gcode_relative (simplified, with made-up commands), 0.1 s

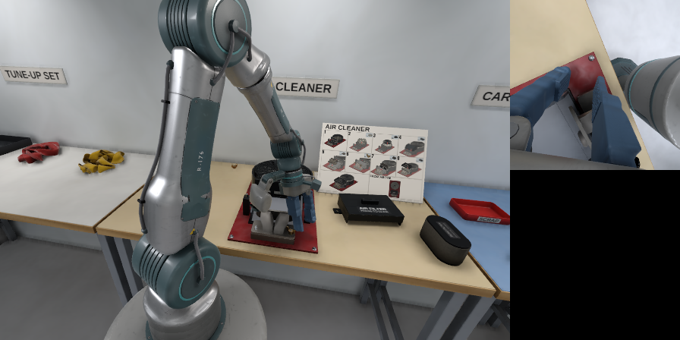R 170 -342 70, -31 -12 -94, -38 93 1, 40. Base. Camera -322 -41 536, 85 -27 -45, -29 -96 2

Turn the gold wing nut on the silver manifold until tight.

G91 G1 X-4.7 Y3.1 Z-0.1
